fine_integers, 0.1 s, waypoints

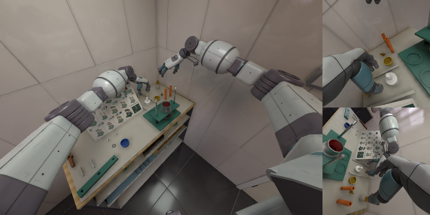R 848 -271 1130, 50 2 -87, -5 100 0, 78, tips 21 9 154, 33 107 155, 9 107 155. L 899 -71 950, -1 2 -100, -56 83 2, 59, tips 22 -19 153, 34 -98 155, 9 -98 155. Base. Head -15 46. Camera 121 -21 1539, 67 -18 -72, -26 -97 0
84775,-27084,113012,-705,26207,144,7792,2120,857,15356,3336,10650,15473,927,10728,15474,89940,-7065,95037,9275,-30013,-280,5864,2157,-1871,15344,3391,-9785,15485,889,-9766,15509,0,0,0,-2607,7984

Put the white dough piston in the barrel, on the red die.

84718,-27090,112994,-653,26252,153,7841,2109,869,15357,3334,10651,15470,924,10747,15477,89017,-7848,94326,9080,-30144,-298,4011,2157,-2928,15344,3391,-8728,15486,889,-8911,15508,5,-71,5,-2559,7990
